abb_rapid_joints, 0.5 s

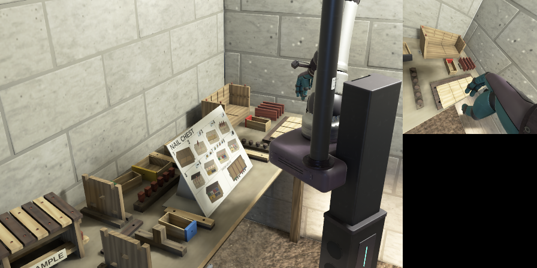R joints 59 27 15 113 66 11 -82, 451 -300 267, 8 6 -100, 90 -44 4, 25, tips 15 26 125, 24 65 125, 6 66 126, -10 40 66, -21 39 60. Torso joints 822. Base. Camera -792 1017 930, 76 -49 -43, -55 -83 -3
MoveAbsJ [58.6,26.8,15.0,113.2,66.0,11.4,-82.0], vmax, fine, tool0;
g_MoveTo 24.9;
Set_thumb [15.1,25.8,124.6];
Set_index [23.9,65.4,125.5];
Set_middle [6.0,66.1,125.6];
Set_ring [-9.8,40.1,66.3];
Set_little [-21.5,38.5,59.9];
Set_torso [822.3];
Set_base [0.0,0.0,0.0];

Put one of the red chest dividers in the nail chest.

MoveAbsJ [66.5,34.7,41.5,117.2,67.3,-16.8,-72.2], vmax, fine, tool0;
g_MoveTo 18.9;
Set_thumb [15.2,29.4,124.4];
Set_index [23.7,64.1,125.4];
Set_middle [6.0,63.5,125.3];
Set_ring [-9.8,40.2,65.3];
Set_little [-21.5,39.5,59.9];
